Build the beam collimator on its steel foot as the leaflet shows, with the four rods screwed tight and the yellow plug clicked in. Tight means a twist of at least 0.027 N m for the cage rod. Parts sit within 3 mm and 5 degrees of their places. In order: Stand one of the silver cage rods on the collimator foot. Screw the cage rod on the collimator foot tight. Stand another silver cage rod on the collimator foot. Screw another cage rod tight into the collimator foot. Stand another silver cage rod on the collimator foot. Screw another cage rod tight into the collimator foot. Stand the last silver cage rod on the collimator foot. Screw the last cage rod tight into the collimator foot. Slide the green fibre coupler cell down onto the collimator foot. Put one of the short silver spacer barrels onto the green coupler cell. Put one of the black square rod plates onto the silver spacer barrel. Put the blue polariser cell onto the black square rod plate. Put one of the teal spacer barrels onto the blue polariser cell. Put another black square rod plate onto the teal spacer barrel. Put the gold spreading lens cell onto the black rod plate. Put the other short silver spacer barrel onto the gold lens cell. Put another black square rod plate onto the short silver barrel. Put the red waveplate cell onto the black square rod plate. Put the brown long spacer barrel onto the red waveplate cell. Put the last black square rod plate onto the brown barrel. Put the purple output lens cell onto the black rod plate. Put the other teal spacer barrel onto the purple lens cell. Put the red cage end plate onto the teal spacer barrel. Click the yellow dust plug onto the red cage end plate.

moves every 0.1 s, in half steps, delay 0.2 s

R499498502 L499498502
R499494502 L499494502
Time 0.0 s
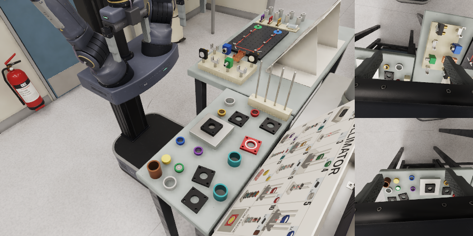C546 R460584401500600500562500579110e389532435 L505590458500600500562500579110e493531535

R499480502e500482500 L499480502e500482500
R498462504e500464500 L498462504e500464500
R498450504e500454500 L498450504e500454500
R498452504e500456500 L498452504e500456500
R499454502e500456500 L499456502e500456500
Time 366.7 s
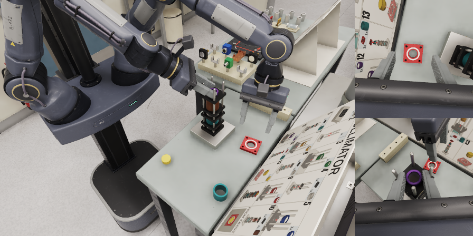C546 R516610381577564501501500400030e412523398 L543631362486597478415500552064e490544413

R485498500
R485498500
R487496501
hold
hold
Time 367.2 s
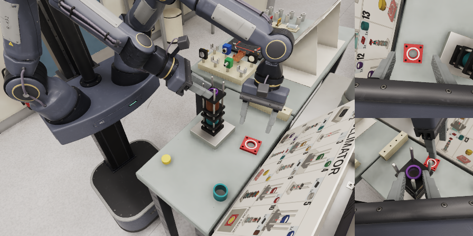C546 R513610381577564501501500400030e410522397 L543631362486597478415499552064e490544413

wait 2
R485498500e495498507
R472494499
R456488501
R448484495
R447482476
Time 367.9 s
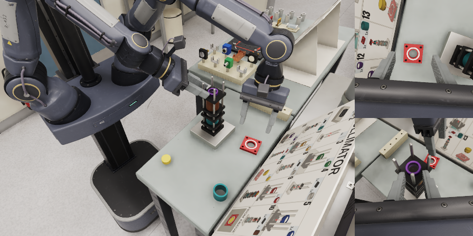C546 R510610381577564501501500400030e408521398 L543631362486597478415499552064e490544413

R453486452499502502518
R464492426
R476500412500502504500
R493516414500502504500e530510476
R506534418500502504500e551520476
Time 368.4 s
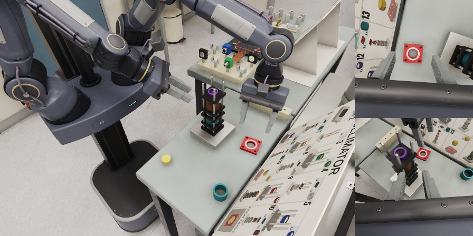C546 R498606371576565500500500400030e397517391 L543631362486597478415499552064e490544413

R519548425498502504500
R527558431498502504500
R531560437500504504500
R531560437500504504500
R531560437
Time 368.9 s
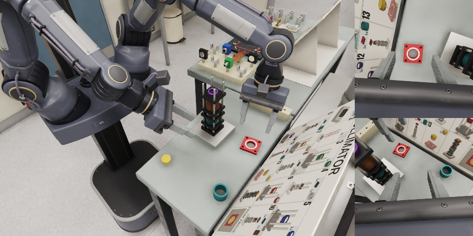C546 R500616350574568499499500400048e410523383 L543631362486597478415500552064e490544413

R530560434499502502500e566556463
R528556440500504504500
R524548449
R518538458499502502500
R514530467
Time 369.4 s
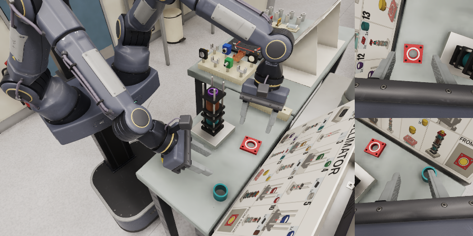C546 R509633333571571498496500400048e427536374 L543631362486597478415500552064e489544413

R509518480
R505512487
R502504494
hold
hold
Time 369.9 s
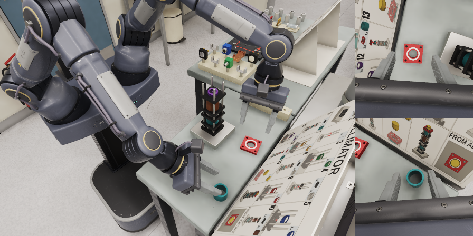C546 R513640324570572497495500400048e433544368 L543631362486597478415500552064e489544413

R497512501
R497528501
R497536501
R497536501e516524494
R497530501e516522498
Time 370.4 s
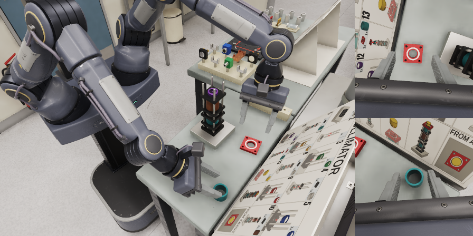C546 R513643324570572497495500400048e434546367 L543631362486597478415500552064e489544414

R497524501499500502500e511518494
R497514501e505512493
R497508501
hold
hold
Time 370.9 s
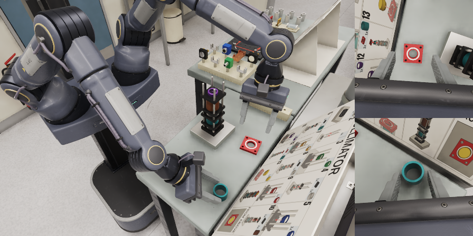C546 R513651324569572497495500400048e436551365 L543631362486597478415500552064e489544414

hold
R499498502501500498497
hold
hold
R497498501500500500497
hold
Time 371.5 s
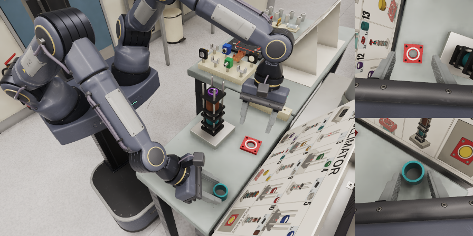C546 R513652324570572497495500400045e436551365 L543631362486597478415500552064e489544414

R497498501500500500497
hold
R497498501500500500497
hold
R497498501500500500497
hold
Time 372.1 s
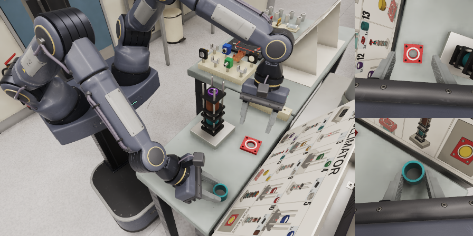C546 R513652324569572497495500400039e436551365 L543631362486597478415500552064e489544414

hold
R497482501
R495462502
R486440512
R475428522499500497500
R464420533e456438533
R455420540501498498500e449436537
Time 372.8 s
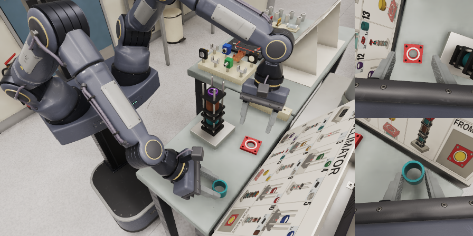C546 R512645325569572497495500400039e433546367 L543631362486597478415499552064e489544414

R452422543501498498500e442438534
R451422544500498496500e431440534
R456424549
R458424554500498496500
R464426561
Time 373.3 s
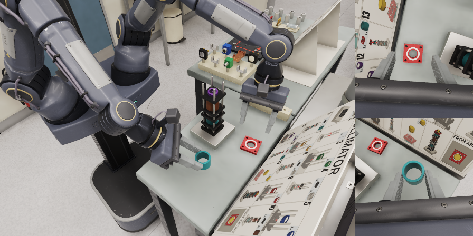C546 R501624335572570497496500400039e418529376 L543631362486597478415499552064e490544413

R467428567502498496500
R474432572500498496500
R479434576500498496500
R489442582500498496500
R500454587500498494500
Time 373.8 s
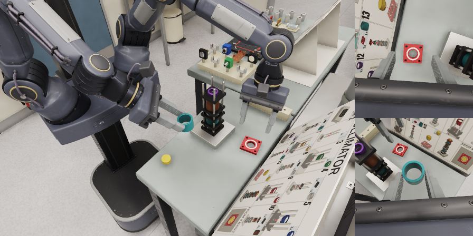C546 R493607350574567498497500400039e397517387 L543631362486597478415499552064e490544413

R512470583500496494500e480494537
R522478577500496494500
R524490562500498496500
R521496548500498496500
R515496532
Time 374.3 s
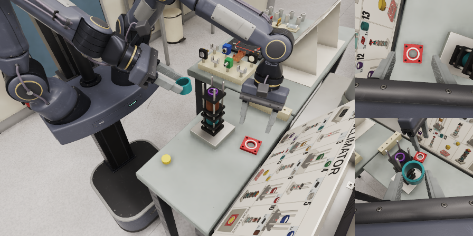C546 R493595371577563500500500400039e387514397 L543631362486597478415499552064e490544413

R509496519
R502498510
hold
R497498501501500498500
hold
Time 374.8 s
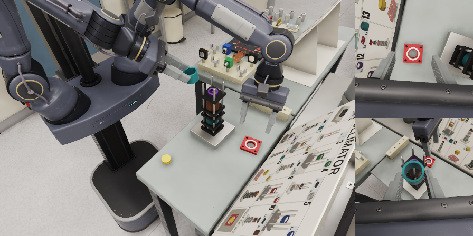C546 R498594381579562501501500400039e389515400 L543631362486597478415500552064e490544413

hold
R514500502
R536502502
R552504500
R558504503
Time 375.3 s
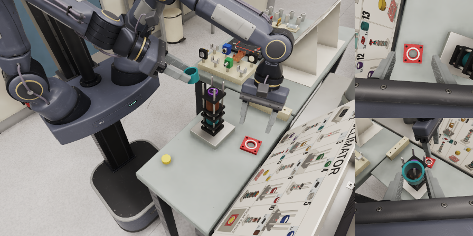C546 R498594381579561501501500400039e390515399 L543631362486597478415500552064e490544413

R546514504
R530526502
R512530498
R500530500
R496522500
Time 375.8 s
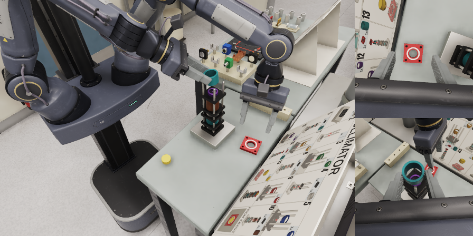C546 R512598381579561501501500400039e403519401 L543631362486597478415500552064e490544413

R496512500
hold
R497500501
hold
hold
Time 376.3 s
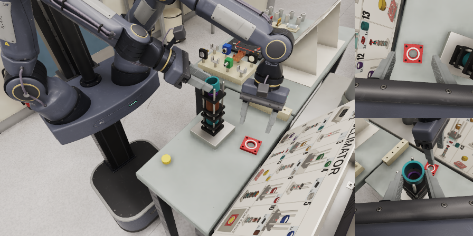C546 R513603381579561501501500400039e406520396 L543631362486597478415500552064e490544413

hold
R497500501
hold
R497502501
R497504501
R497504501
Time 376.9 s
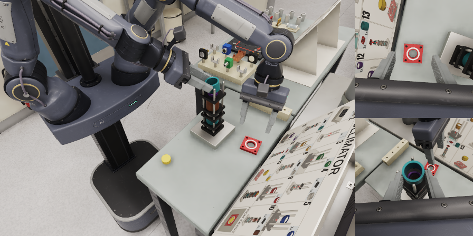C546 R513604381579561501501500400039e406520396 L543631362486597478415499552064e490544413

hold
hold
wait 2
R497500501
R497504501
R497506501
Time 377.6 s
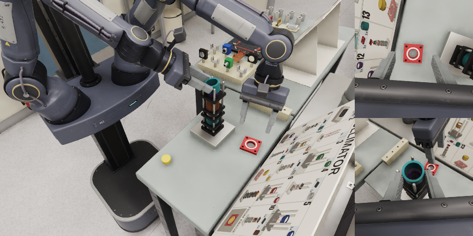C546 R513604381579561501501500400039e406520396 L543631362486597478415499552064e490544413

R497508501
R497508501
R497508501
R497506501
hold
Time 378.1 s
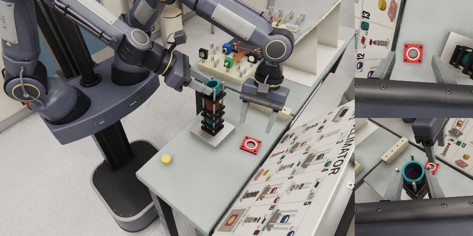C546 R513606381579561501501500400039e408521397 L543631362486597478415500552064e490544413

R496500500
hold
R497498501
hold
R497498501500500500507
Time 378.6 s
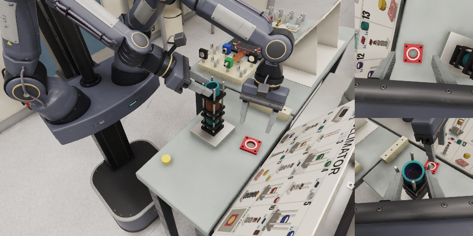C546 R513608381579561501501500400039e408521398 L543631362486597478415500552064e490544413

hold
hold
hold
hold
hold
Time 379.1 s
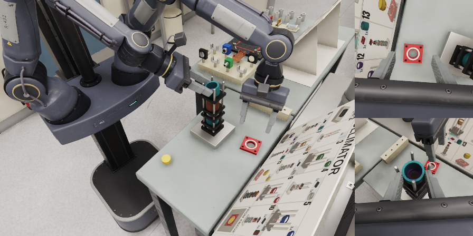C546 R513607381579561501501500400042e408521397 L543631362486597478415499552064e490544413

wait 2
R487498501
R471496501
R457488499
R448486495499500502500
R441496486500498506500e454484474
